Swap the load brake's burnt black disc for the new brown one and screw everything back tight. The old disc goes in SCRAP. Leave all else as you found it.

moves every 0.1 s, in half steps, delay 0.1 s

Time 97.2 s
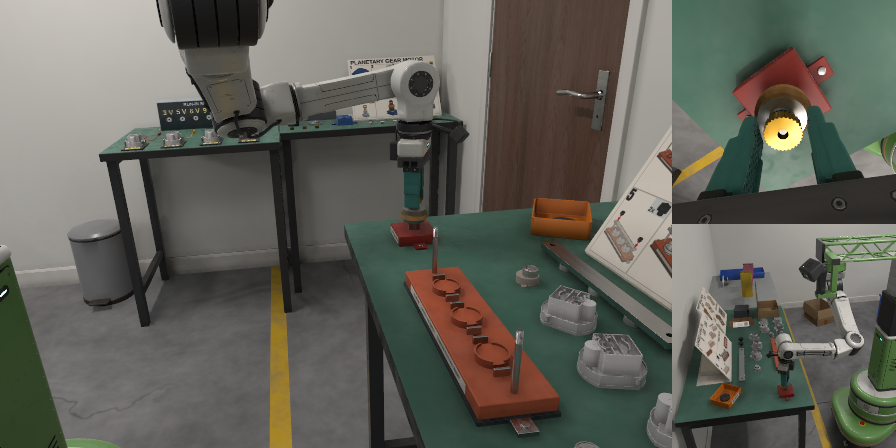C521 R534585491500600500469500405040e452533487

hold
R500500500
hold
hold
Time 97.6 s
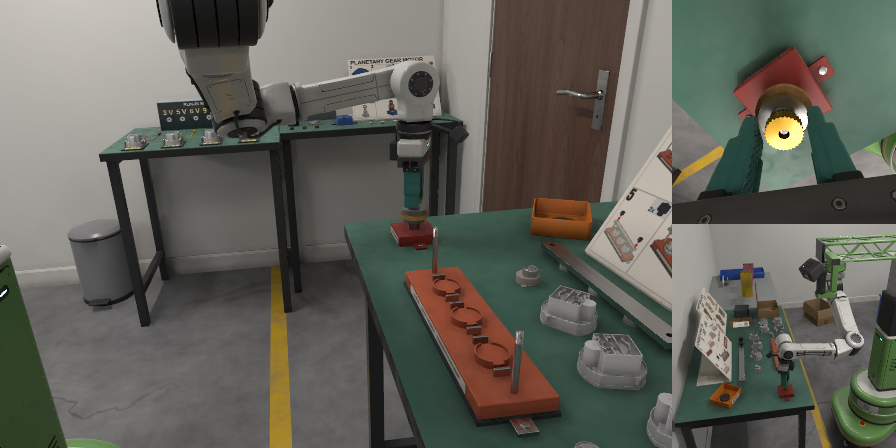C521 R534585492500600500469500405031e452533487

hold
hold
hold
R500500500500508500500
R500500500500548500500e497480510
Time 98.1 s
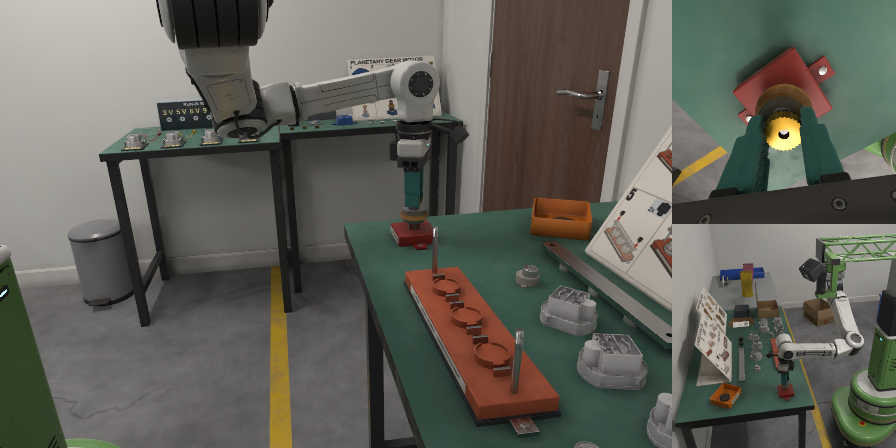C521 R534585492500600500467500405029e452533487

R500500500500590500500
R500500500500610500500e497462518
R500500500500614500500
R500500500500616500500e500464515
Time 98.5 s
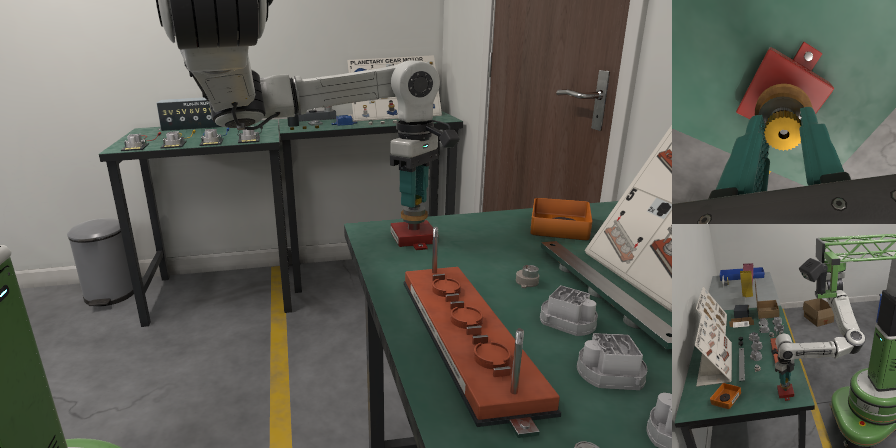C521 R534585492500600500419500442029e452526490

R499500498501616498500
R499500498501616498500e501466513
R499500498500616500500
R498500499500616500500
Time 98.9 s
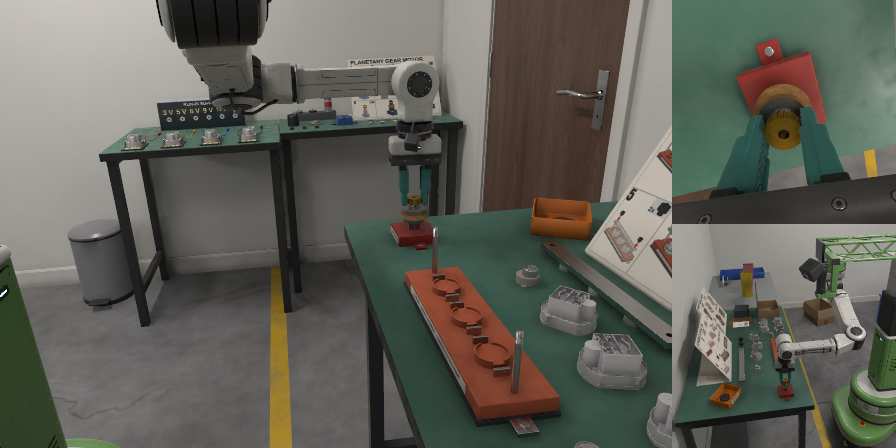C521 R534585492500600500405500532029e452519493

R498500499500614500500e502472509
R498500499500614500500
R498500499500616500500
R498500499500616500500e502474507
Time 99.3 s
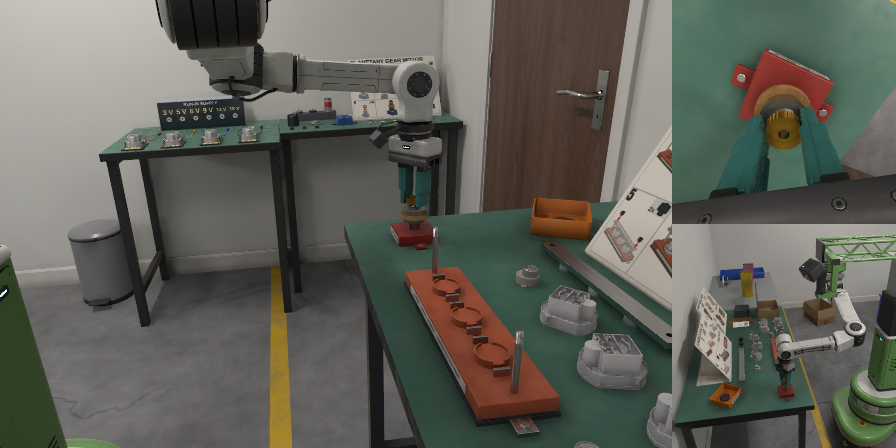C521 R534585492500600500460500592029e453514494

R498500499500616500500
R498500499500616500500
R498500499500614500500e503478505
R498500499500614500500
